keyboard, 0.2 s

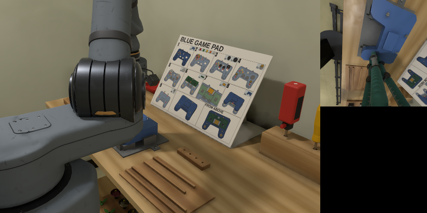R -84 415 801, 1 100 0, -6 0 100, 8. Base. Camera 486, 0 41 91, 100 0 0

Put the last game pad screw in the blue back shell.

> d1 f2 x2
